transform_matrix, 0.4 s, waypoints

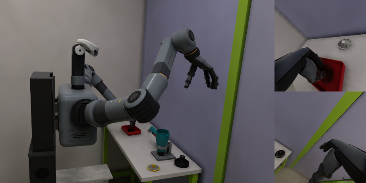R 540 -276 524, 0 0 -100, 100 0 0, 96, tips 17 -13 122, 29 106 123, 6 107 125, -18 107 121. L 494 492 57, 1 1 -100, -54 -84 -2, 16, tips 17 -31 123, 25 -64 125, 6 -63 125, -13 -40 66. Base. Camera -50 -1192 717, 31 92 -22, 95 -31 6
right matrix: 0.001 1.000 -0.001 0.540 1.000 -0.001 0.000 -0.276 0.000 -0.001 -1.000 0.524; gripper: 0.096; thumb: 0.017 -0.013 0.122; index: 0.029 0.106 0.123; middle: 0.006 0.107 0.125; ring: -0.018 0.107 0.121
left matrix: 0.844 -0.536 0.010 0.494 -0.536 -0.844 0.012 0.492 0.002 -0.015 -1.000 0.057; gripper: 0.016; thumb: 0.017 -0.031 0.123; index: 0.025 -0.064 0.125; middle: 0.006 -0.063 0.125; ring: -0.013 -0.040 0.066
base: 0.000 0.000 0.000

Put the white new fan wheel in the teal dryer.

right matrix: 0.001 1.000 0.000 0.540 1.000 -0.001 0.000 -0.276 0.000 0.000 -1.000 0.524
left matrix: 0.843 -0.537 0.006 0.545 -0.537 -0.843 0.005 0.487 0.002 -0.008 -1.000 0.097; gripper: 0.027; thumb: 0.017 -0.024 0.123; index: 0.026 -0.070 0.124; middle: 0.006 -0.070 0.125; ring: -0.013 -0.040 0.067
